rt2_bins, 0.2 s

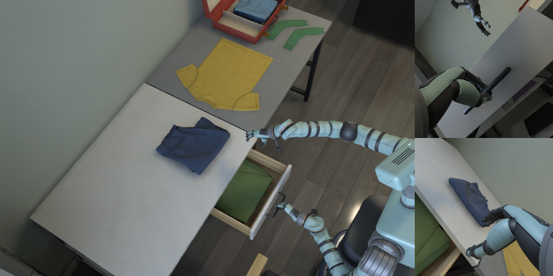R 741 -74 239, 20 5 -98, 96 20 21, 61, tips 13 3 105, 18 76 106, 3 76 105. L 530 76 29, 76 0 -64, -64 0 -76, 0, tips 13 -36 103, 18 -42 104, 4 -40 103. Base. Camera 315 842 1955, 31 -41 -86, -85 -53 -6

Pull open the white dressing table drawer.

0 128 128 128 128 128 128 62 128 128 128 128 128 128 128 128 128 109 128 128 128 128 128 254 128 128 128 128 128 128 128 128 128 128 128 128
